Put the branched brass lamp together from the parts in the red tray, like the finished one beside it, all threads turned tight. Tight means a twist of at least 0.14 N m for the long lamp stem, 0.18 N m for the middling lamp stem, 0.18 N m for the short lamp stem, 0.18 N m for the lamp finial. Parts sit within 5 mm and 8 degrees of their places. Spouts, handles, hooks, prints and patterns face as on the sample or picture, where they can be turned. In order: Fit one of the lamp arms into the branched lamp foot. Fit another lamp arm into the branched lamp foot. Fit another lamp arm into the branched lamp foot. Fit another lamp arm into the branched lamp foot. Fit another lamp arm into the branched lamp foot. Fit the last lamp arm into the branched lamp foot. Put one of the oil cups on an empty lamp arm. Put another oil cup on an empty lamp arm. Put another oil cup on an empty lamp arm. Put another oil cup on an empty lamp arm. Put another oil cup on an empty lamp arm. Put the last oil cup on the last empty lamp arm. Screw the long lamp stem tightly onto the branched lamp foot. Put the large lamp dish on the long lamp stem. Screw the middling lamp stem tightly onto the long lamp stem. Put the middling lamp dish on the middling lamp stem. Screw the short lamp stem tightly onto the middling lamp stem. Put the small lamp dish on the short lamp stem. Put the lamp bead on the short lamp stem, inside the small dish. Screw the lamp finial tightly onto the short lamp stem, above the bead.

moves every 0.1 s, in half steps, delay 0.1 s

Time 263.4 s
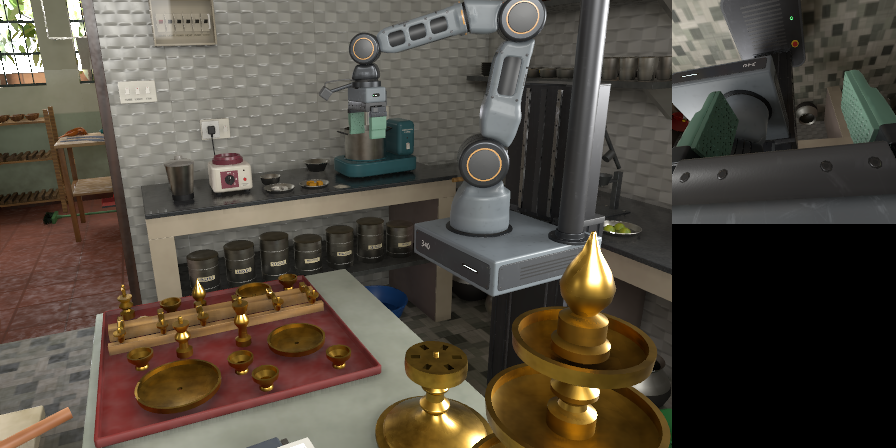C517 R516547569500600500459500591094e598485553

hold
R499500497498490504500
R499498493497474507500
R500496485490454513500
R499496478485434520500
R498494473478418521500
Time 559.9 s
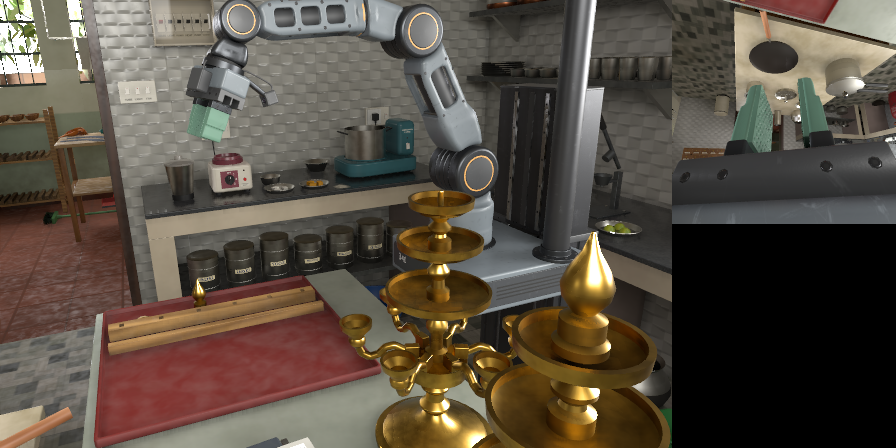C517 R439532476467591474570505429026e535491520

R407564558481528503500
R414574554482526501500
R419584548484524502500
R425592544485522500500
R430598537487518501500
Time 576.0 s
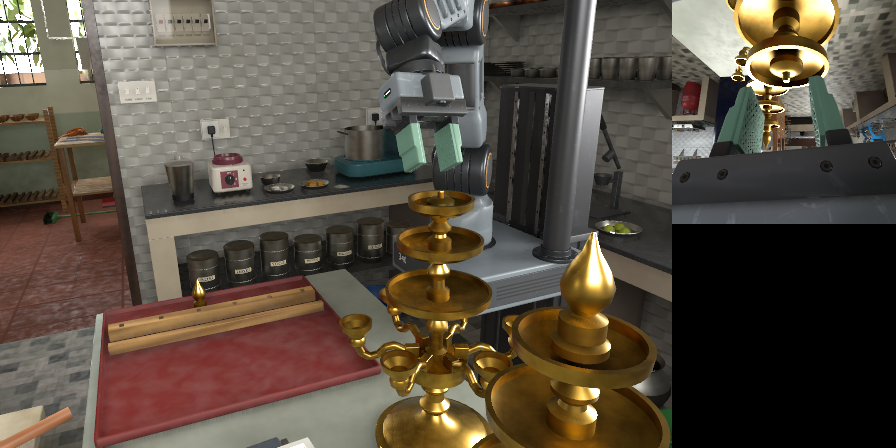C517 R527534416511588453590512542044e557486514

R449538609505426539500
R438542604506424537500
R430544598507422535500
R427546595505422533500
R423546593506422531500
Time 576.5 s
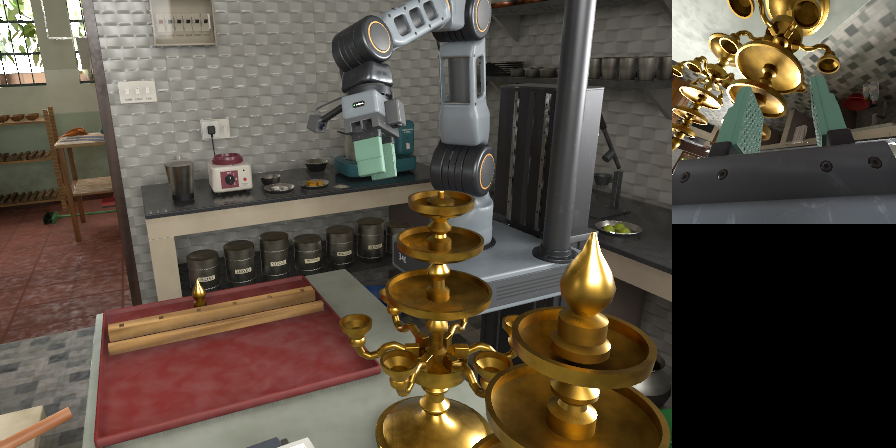C517 R511544443509592463533533589044e560484526

R419544592506422531500
R417544591507422529500
R417546591508422527500
R416546588509422525500
R415544586508422523500
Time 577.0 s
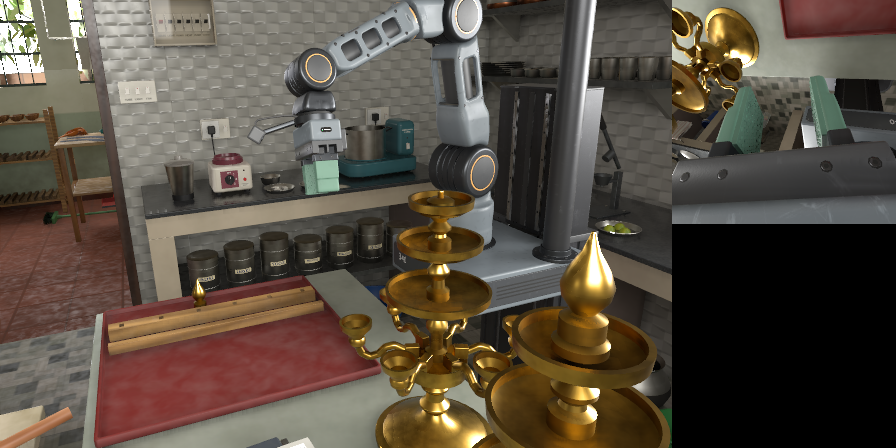C517 R489556468507596472457528586044e555485526

R414544585508422521500
R413546587508420521500
R412546584509420519500
R411544581508420517500
R407544580508418517500
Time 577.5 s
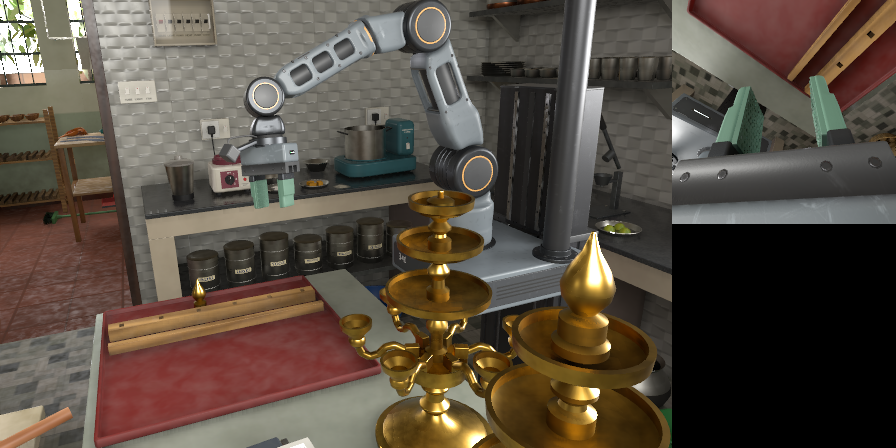C517 R465568490505598483406510533044e539489524

R405546579509416515500
R403546574510416513500
R399546568510418511500
R394546555511420509500
R394552544509422508500
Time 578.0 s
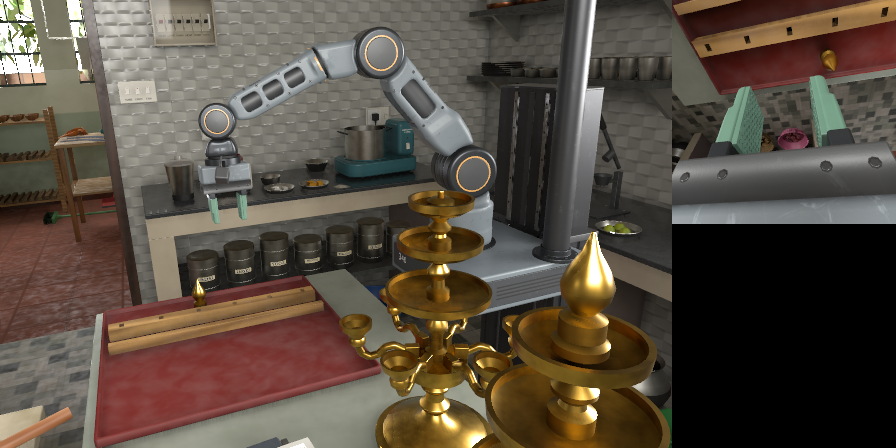C517 R439579509503600494409500458044e518500525

R408576532508434506500
R427596523507448505500
R453604513504468502500
R475598507502484501500
R490576502501494503500
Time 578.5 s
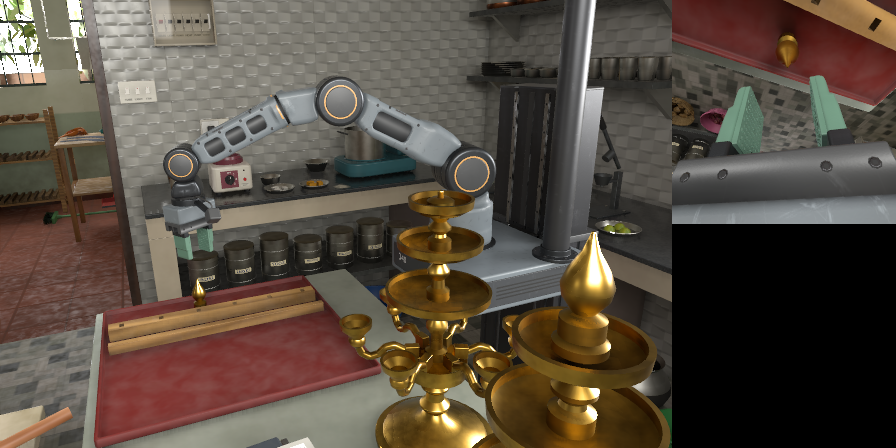C517 R419604515501600500440501420044e497525525

R498550499
R501526498
hold
hold
hold
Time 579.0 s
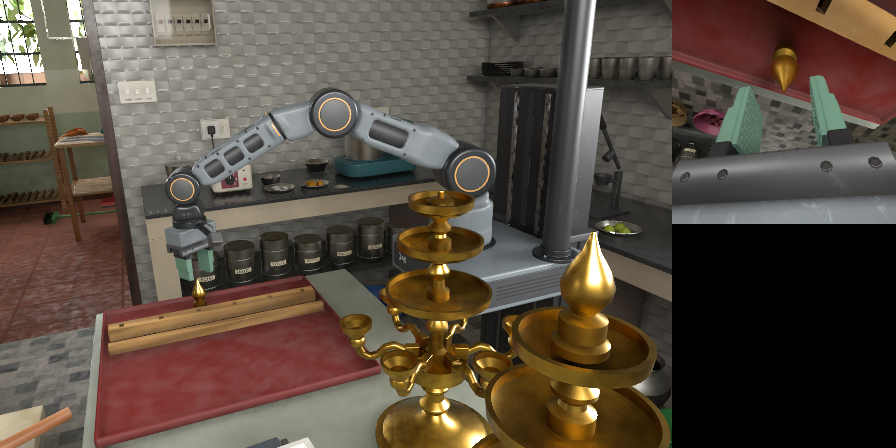C517 R419611515500600500440500420044e496528525

hold
R499516502
R499532502
R498548499499500502500
R498554499
R500550500
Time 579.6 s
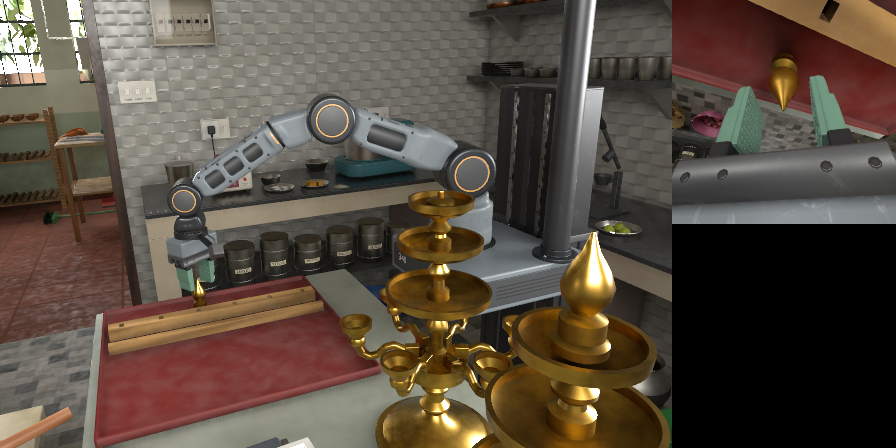C517 R418618515500600500440500420044e494531525

R500540500
R500530500
R500522500
R500512500
hold
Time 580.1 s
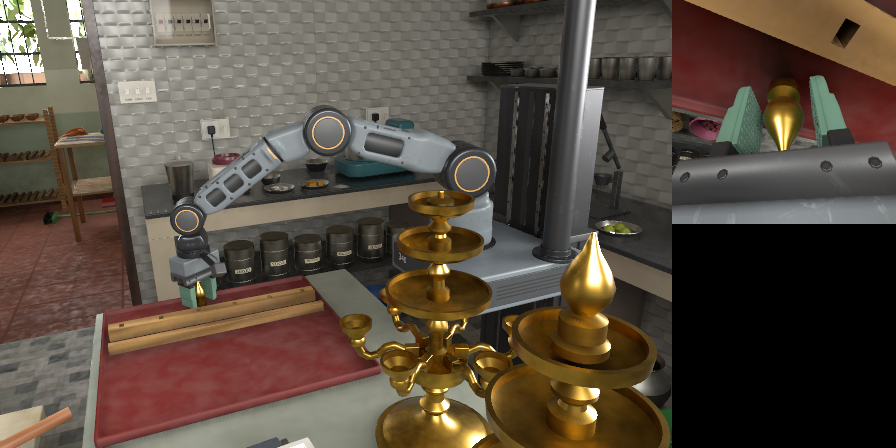C517 R418628515500600500440500420044e492537525

hold
R500498500500500500460
R500500500500500500460
R500500500500500500460
hold
R500500500500500500460
R500500500500500500467
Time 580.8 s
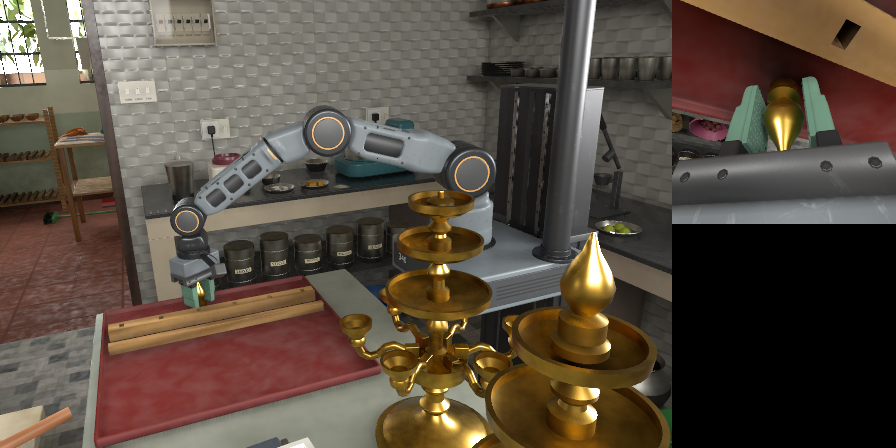C517 R418628515499600500440500420030e492537525

hold
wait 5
R500480500
R503456497500498500500
R512428488500494500500
R526412474500490500500
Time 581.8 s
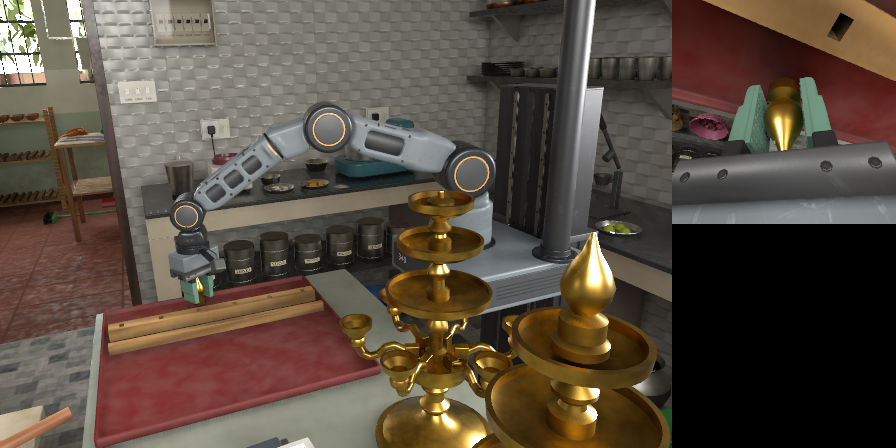C517 R418623515499600500441499420029e493534525

R541404461500484500500
R554408449501478498500
R563414440499474497500
R568418433499472497500
R570424432500470500500
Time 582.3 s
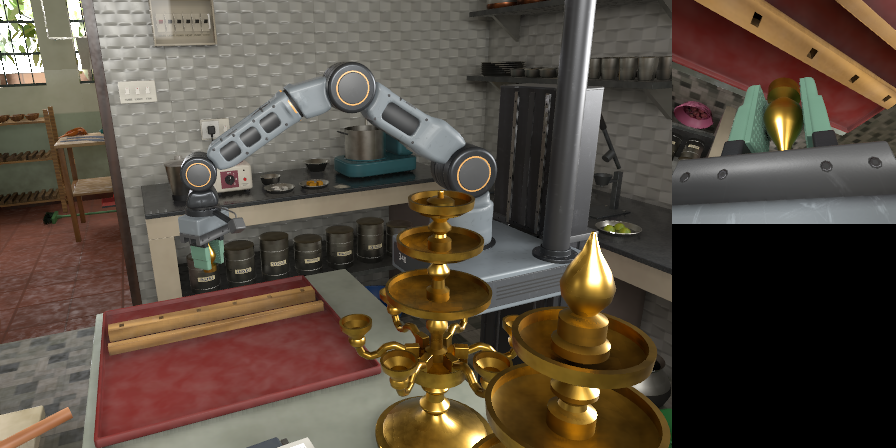C517 R431600504499600500455499411029e506514521

R571428430500470500500
R575432428501468498500
R575434426501468498500
R575438426498468499500
R577438427499468497500
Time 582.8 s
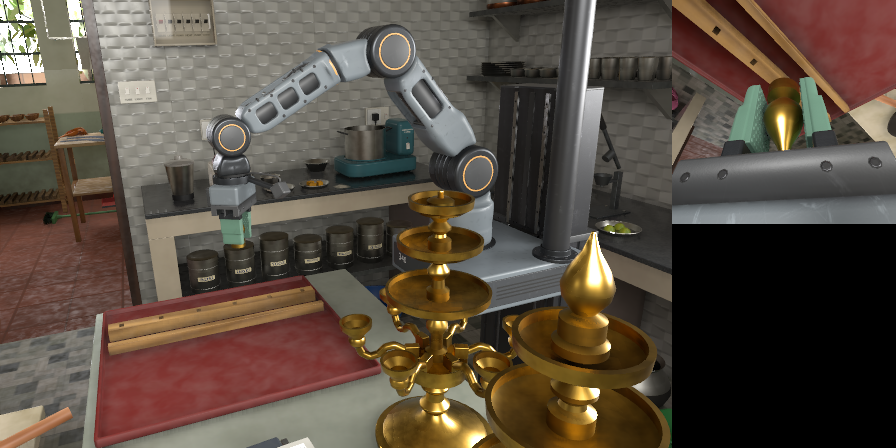C517 R453579483499600500485500401029e527497515

R578440425501468498500
R579442423500466500500
R579444423500466500500
R578442425499468497500
R577442422499468497500
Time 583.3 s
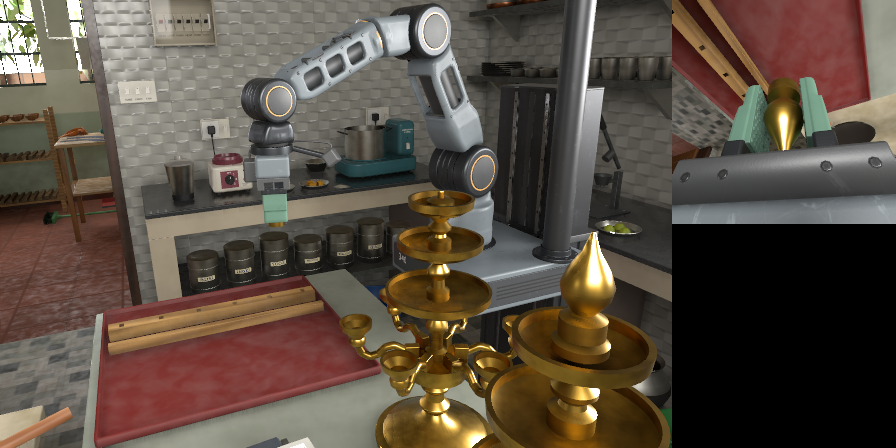C517 R473564466499600500513500401029e538491513

R577442422500468500500
R579444423500466500500
R579444423498466499500
R580446421499468497500
R580446421501468498500
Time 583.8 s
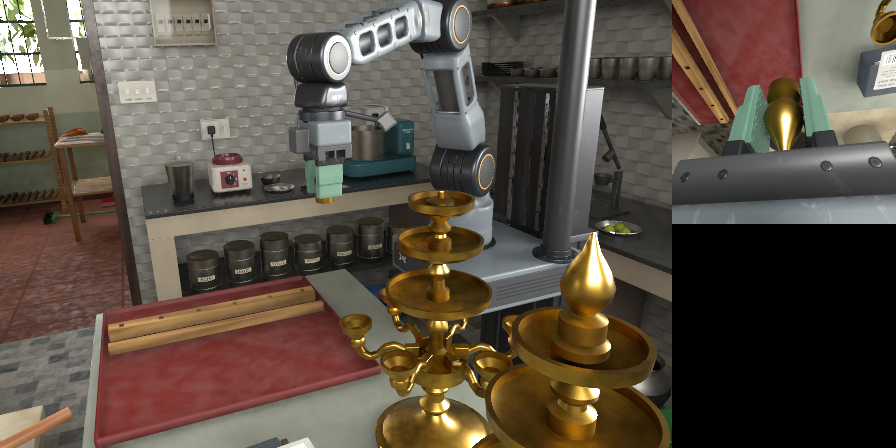C517 R497548443500600499545500411029e549489510

R580448421500466500500
R580448421500466500500
R580450421500466500500
R580456421498466499500
R575466426499468497500
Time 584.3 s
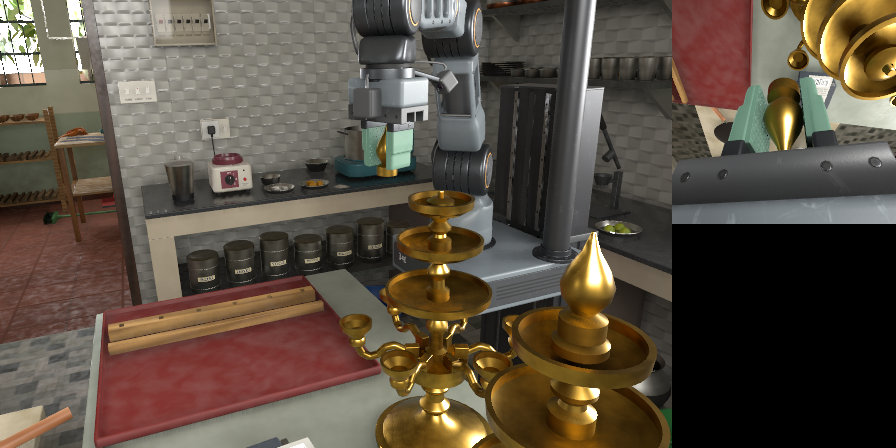C517 R519534423500600500571500429029e552493499

R567480435501474498500
R542504459500484500500
R516522483498492499500
R503516499498498499500
hold
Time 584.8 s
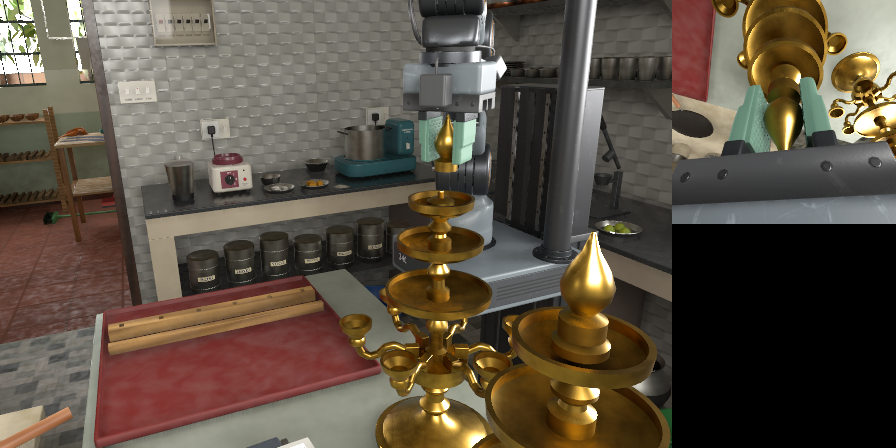C517 R531533411500600500582500443029e554497492

hold
hold
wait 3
R497498501
hold
hold
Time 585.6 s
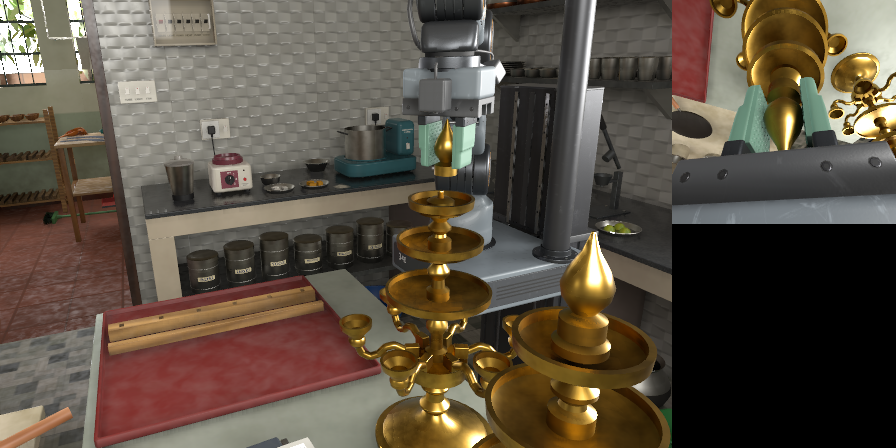C517 R531533411500600500582500442029e554496492

hold
R496504494
R492510488
R492514488
R494514493
R496508498
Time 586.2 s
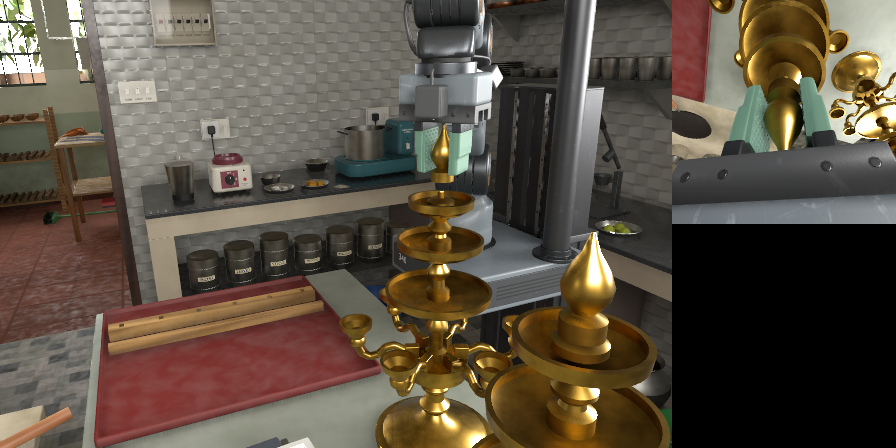C517 R530535409500600500582500442029e553498490

hold
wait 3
R500498500
R502498501
hold
hold
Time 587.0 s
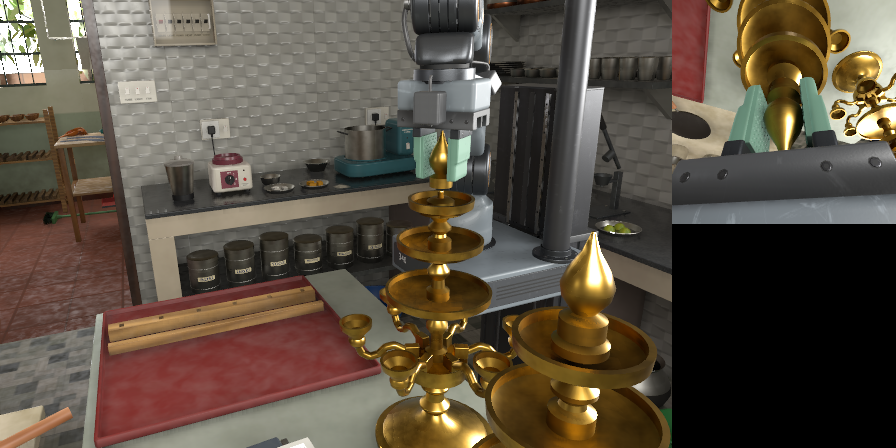C517 R530536409500600500582500442029e553498490

R500498500
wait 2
R498502499
R498506499
R497508501
R499508502
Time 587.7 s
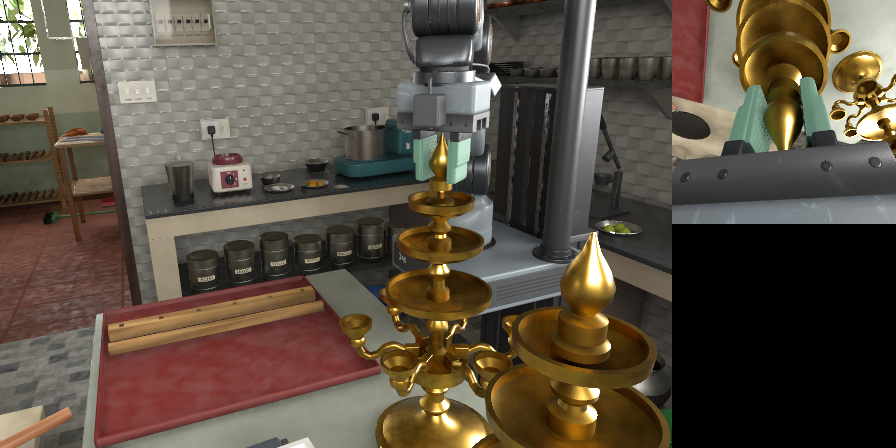C517 R529537409500600500582500442029e553498489

R500506500
R500508500
hold
R500498500
R498498499
hold
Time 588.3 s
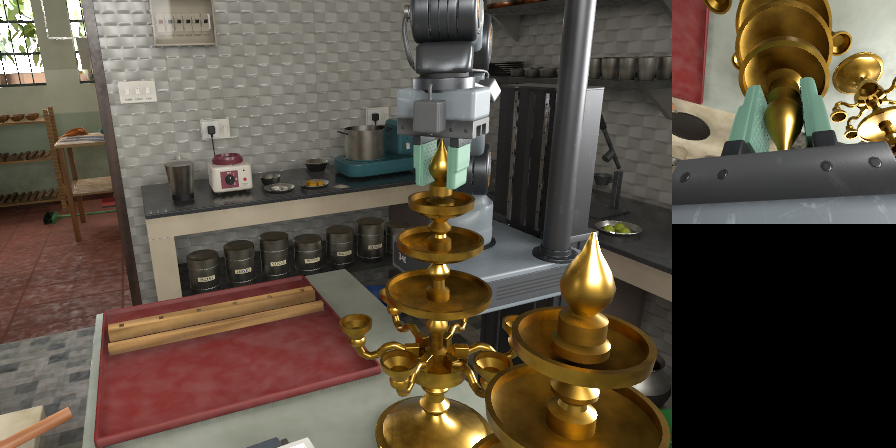C517 R529539409500600500582500442029e553498490

hold
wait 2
R498498499500548500500
R498498499498598499500
R498498499498616499500
R498498499500618500500
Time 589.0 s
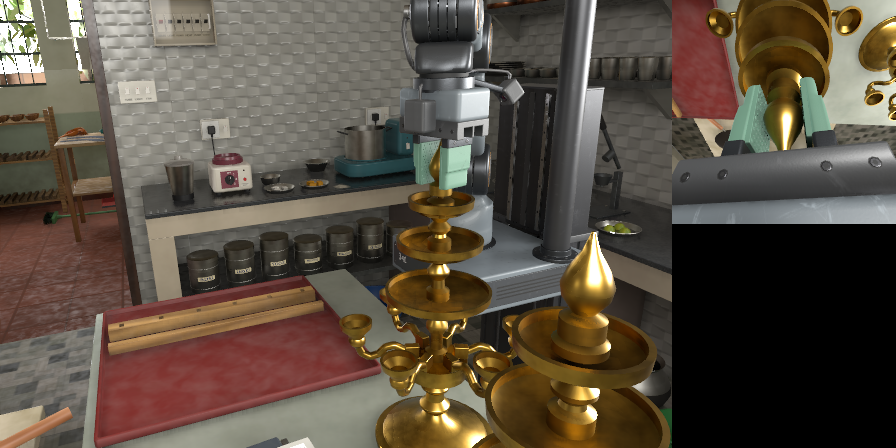C517 R529539409500600500548499412029e553498490

R498498499500618500500
R498498499498618499500
R498498499498620499500
R498498499500620500500
R498498499500620500500
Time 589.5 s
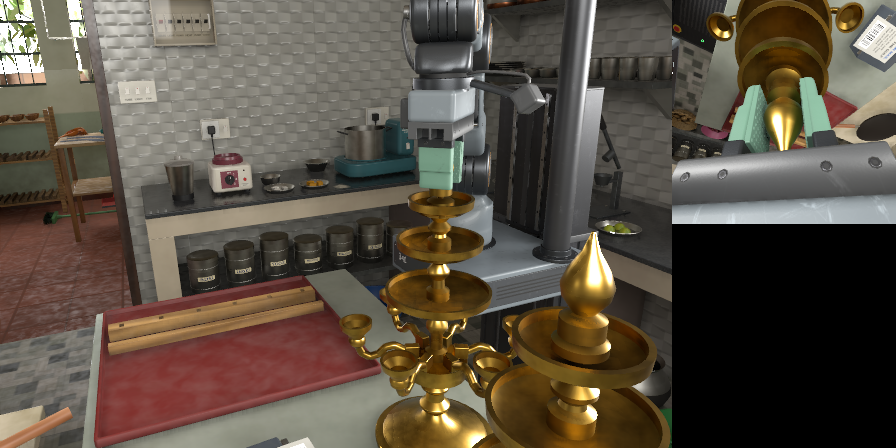C517 R529539409500600500434500424029e553498490

R498498499500618500500
R498498499500618500500
R498498499500620500500
R498498499500618500500
R498498499500618500500
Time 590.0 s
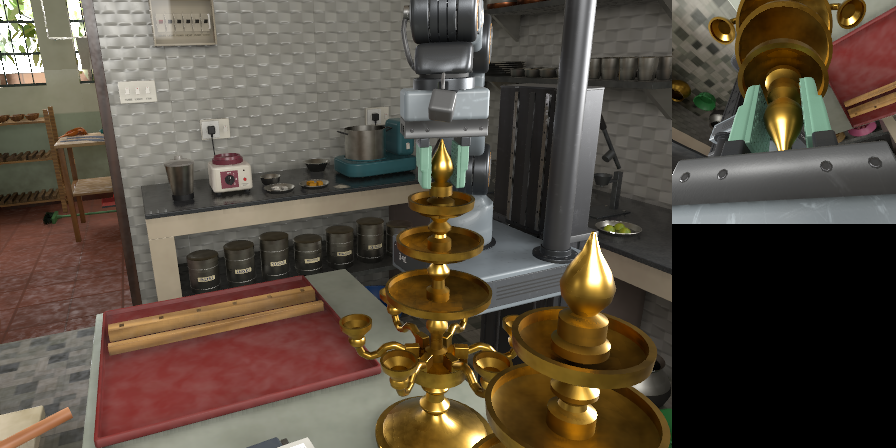C517 R529539409501600500401501514029e553498490

R498498499500620500500
R498498499500620500500
R498498499500618500500
R498498499500618500500
R498498499500618500500
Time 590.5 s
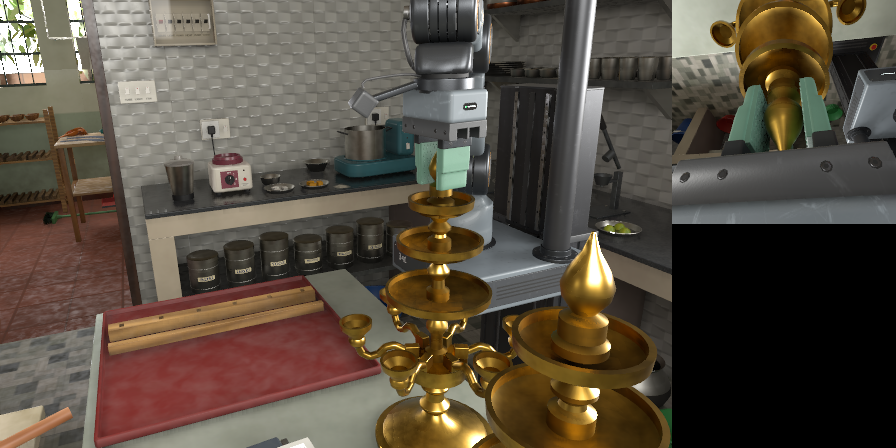C517 R529539409501600500467500595029e553498490

R498498499500618500500
R498498499500620500500
R498498499500620500500
R498498499500618500500
R498498499500618500500
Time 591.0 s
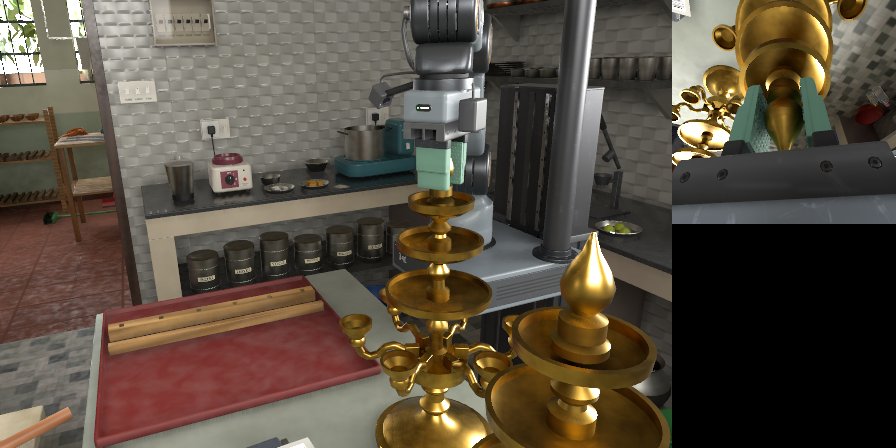C517 R529539409501600500570500572029e553498490

R498498499500618500500
R498500499500610500510
R498500499500572500500
R498500499500520500500
R498500499500456500500
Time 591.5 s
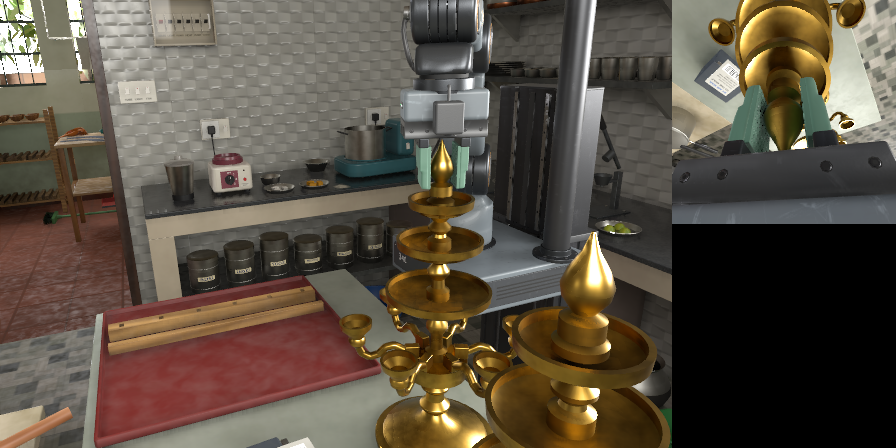C517 R529539409500600500600500495034e553498490

R500500500500406500500
R502500501500386500500
R502500501500382500500
R499500502500382500500
R499498502500382500500
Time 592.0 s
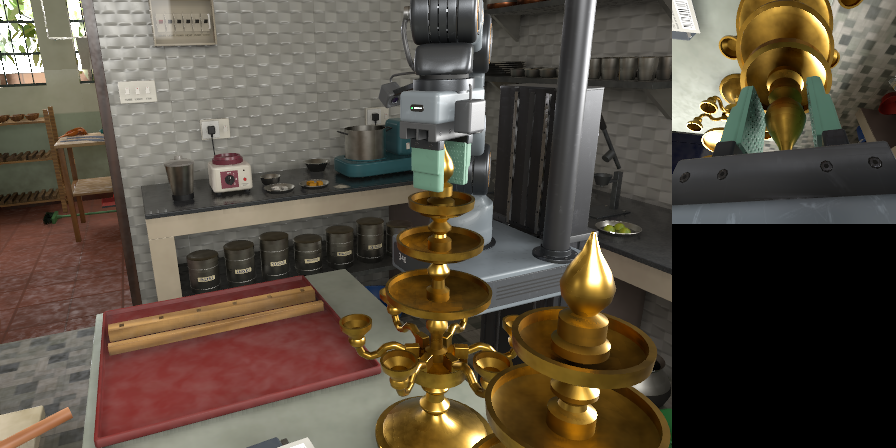C517 R529539409500600500557500582039e553498490

R500498500500382500500
R500500500500380500500
R500500500500380500500
R500500500500382500500
R500500500500382500500
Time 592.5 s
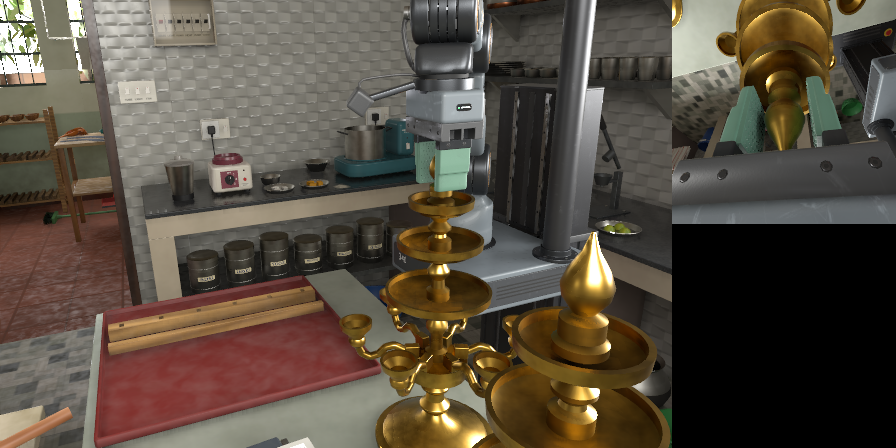C517 R529539409500600500461500592039e553498490

R500500500500382500500
R500500500500382500500
R500500500500380500500
R500500500500380500500
R500500500500382500500
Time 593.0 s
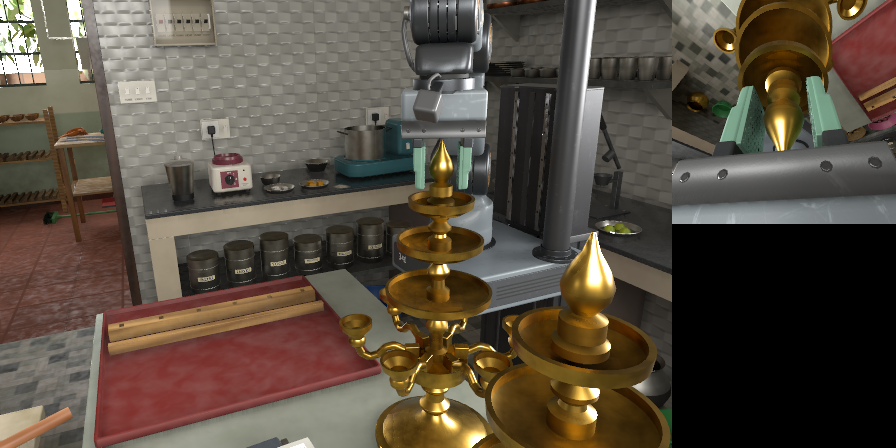C517 R529539409500600499400500505039e553498490

R499498502500382500500
R499498502500382500500
R500500500499382502500
R500500500499380502500
R500500500500380500500
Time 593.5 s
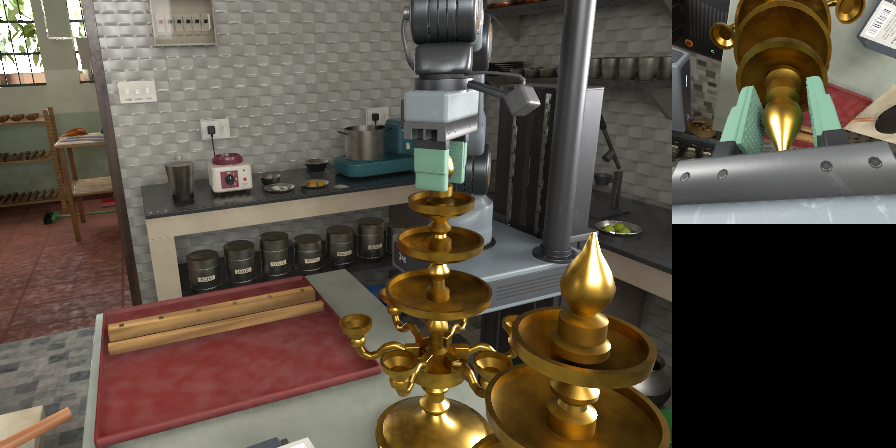C517 R529539409500600499451499413039e553498490

R500500500500382500500
R500500500500382500500
R500500500500380500500
R500500500500382500500
R500500500500390500461
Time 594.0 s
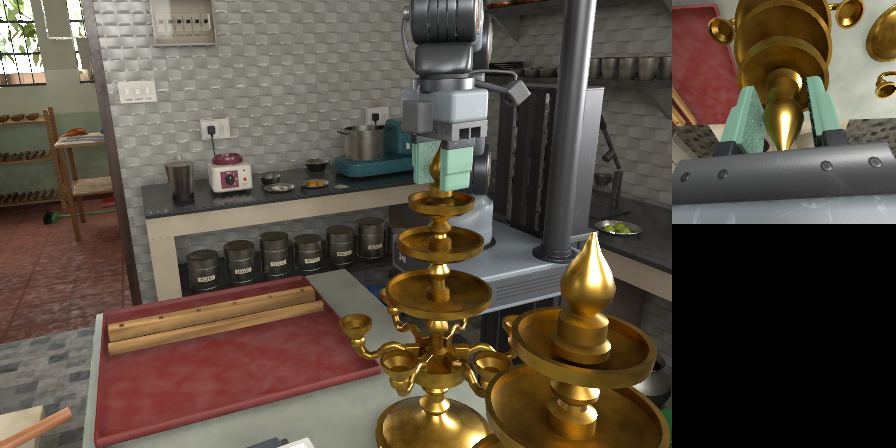C517 R529539409501600499557499418039e553498490

R499500502500430500500
hold
hold
R500498500500500500500
hold
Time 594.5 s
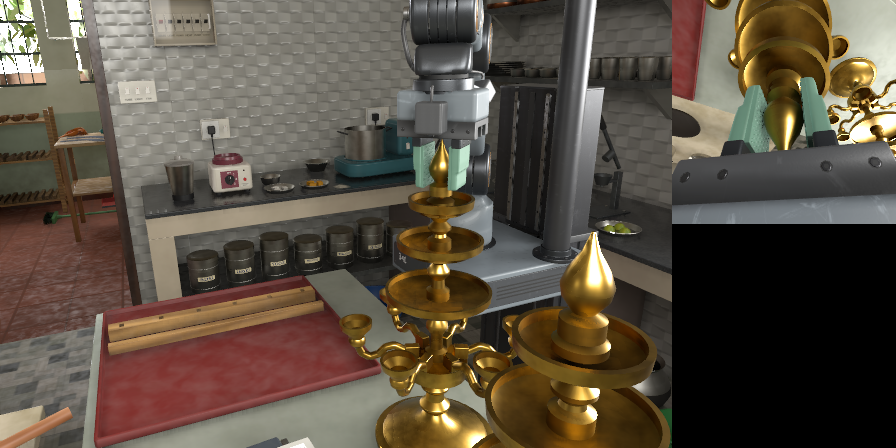C517 R529539409501600500586499448029e553498490

hold
hold
R500498500500550500500
R500498500500600500500
R500498500500616500500
R500500500500618500500
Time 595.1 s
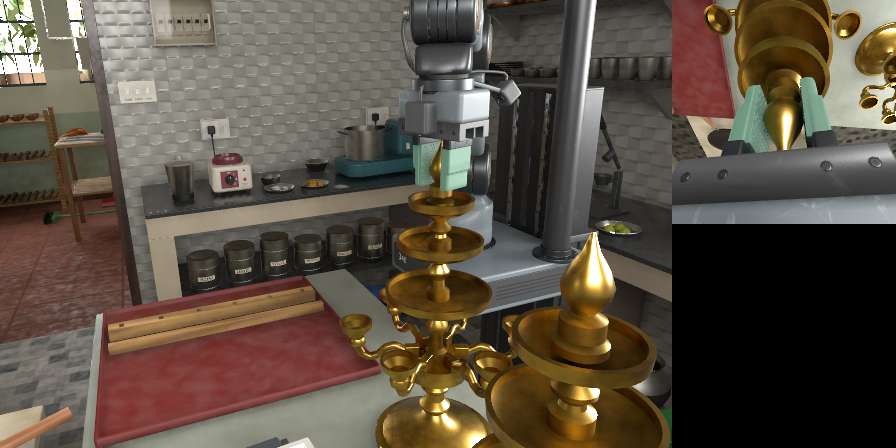C517 R529539409501600500552499415029e553498490

R500500500500618500500
R500500500500618500500
R500500500500618500500
R500500500500620500500
R498498499500620500500
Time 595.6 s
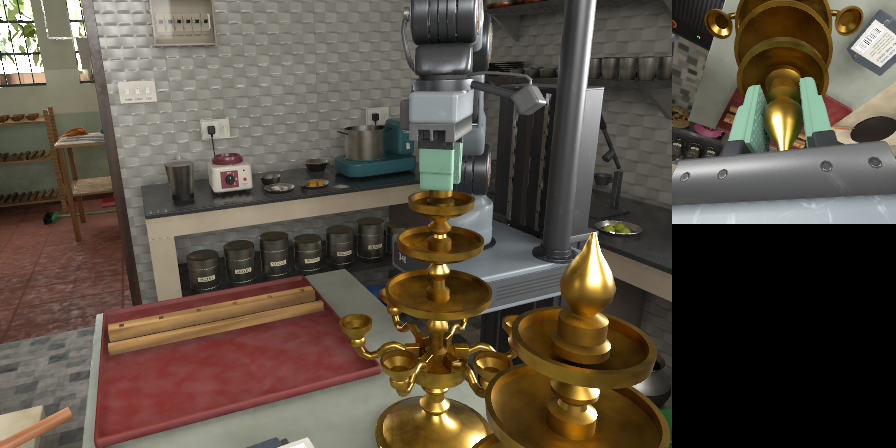C517 R529539409500600500447500415029e553498490

R498498499500618500500
R498498499500618500500
R498498499500618500500
R498498499500620500500
R499498497500620500500
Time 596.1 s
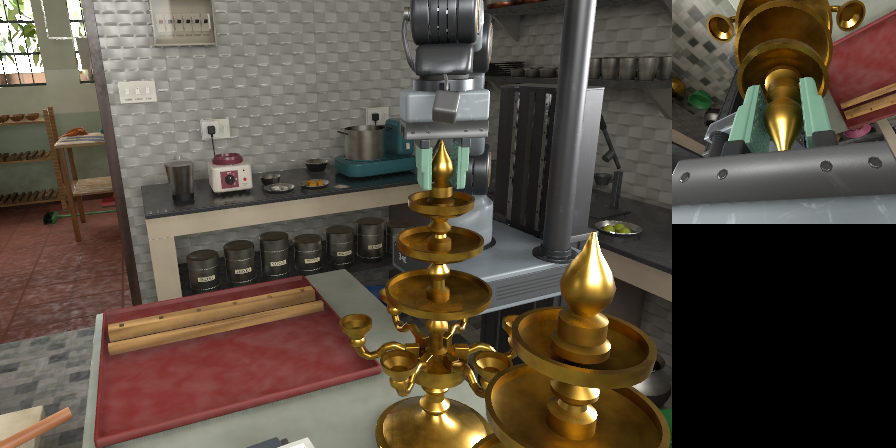C517 R529539409500600500401500511029e553498490

R498498499498618499500
R498498499498618499500
R498498499500618500500
R498498499500620500500
R498498499498620499500
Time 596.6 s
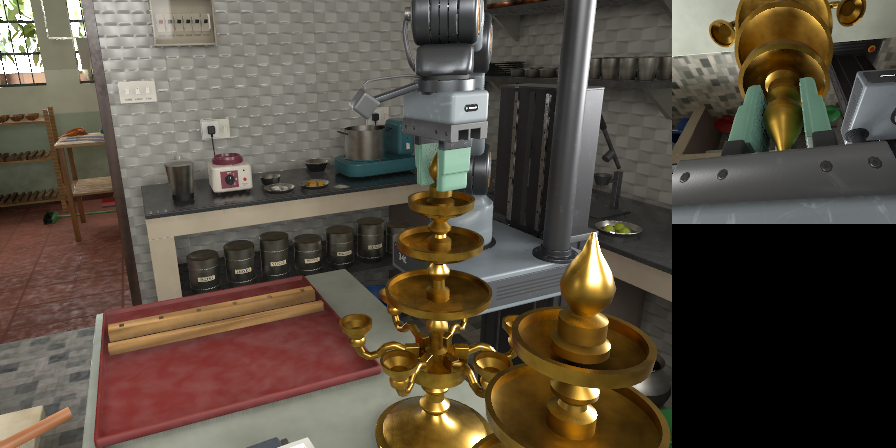C517 R530539409500600500466500594029e553498490

R498498499498618499500
R498500499500618500500
R498500499500620500500
R498500499498620499500
R498500499498618499500
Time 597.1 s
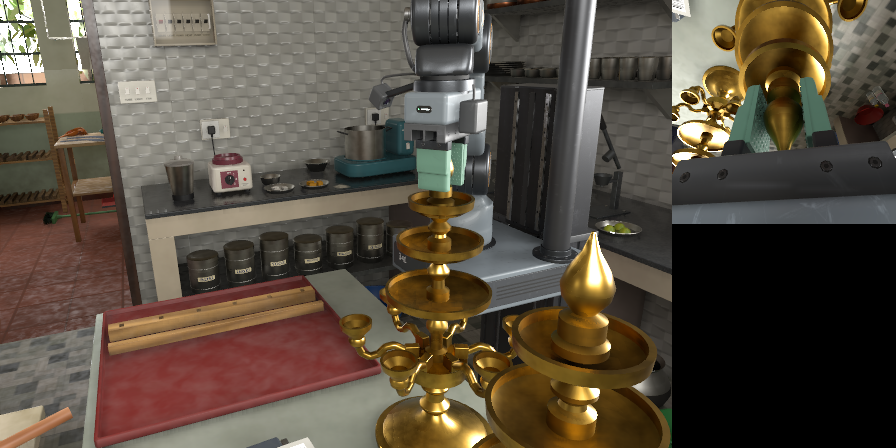C517 R530539409500600500570500572029e553498490

R497500501500618500500
R497500501500610500510
R497498501500570500500
R498498499500518500500
R500498500499456502500
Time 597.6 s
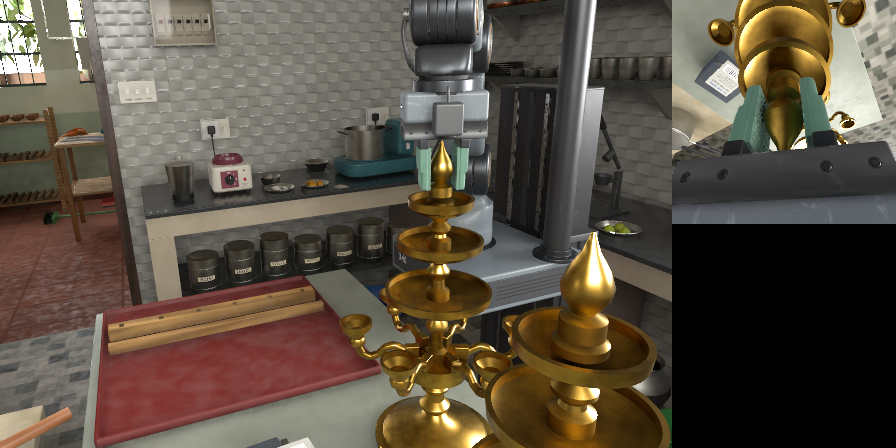C517 R529539409501600500600499494029e553498490

R499498502499406502500
R500500500500384500500
R500500500500380500500
R500500500500380500500
R500500500500382500500
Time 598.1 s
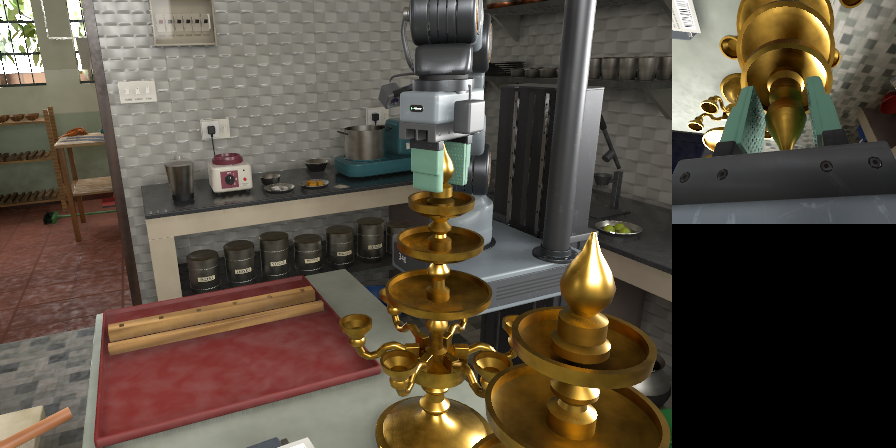C517 R529539409500600499566501575039e553498490

R500500500500382500500
R500500500500382500500
R499500502500380500500
R500500500500380500500
R500500500499382502500
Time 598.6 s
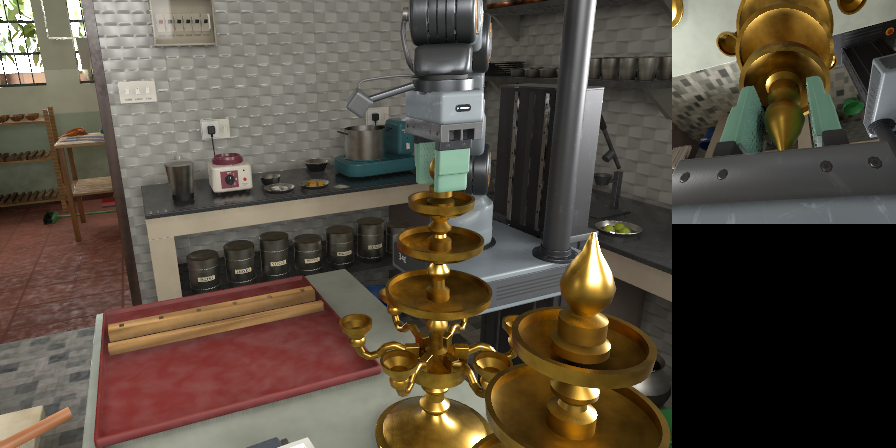C517 R529539409501600499462501592039e553498490

R500500500499382502500
R500500500500382500500
R500500500502382501500
R500500500500382500500
R500498500500382500500
